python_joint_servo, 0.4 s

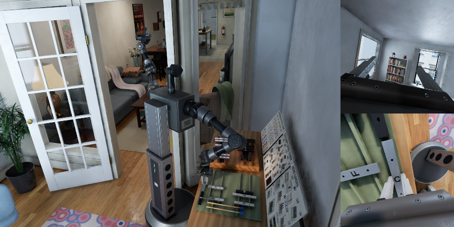R joints 8 76 -130 129 48 -44 32, -7 -420 20, 0 0 -100, -52 86 0, 21. L joints 125 50 -4 55 -60 80 139, 175 491 1027, -63 -71 33, -75 66 -3, 110. Torso joints 805. Base. Camera -1086 -1409 1241, 57 71 -40, 76 -64 -6
right.servo_j([0.138, 1.334, -2.275, 2.252, 0.831, -0.764, 0.559])
right.gripper.move(0.021)
left.servo_j([2.181, 0.881, -0.074, 0.958, -1.040, 1.404, 2.429])
left.gripper.move(0.110)
torso.move(0.805)
base.move(0.000, 0.000, 0.000)

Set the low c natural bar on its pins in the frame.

right.servo_j([-0.069, 1.448, -2.155, 2.438, 0.982, -0.737, 0.324])
right.gripper.move(0.012)
left.servo_j([2.181, 0.882, -0.077, 0.956, -1.038, 1.407, 2.429])
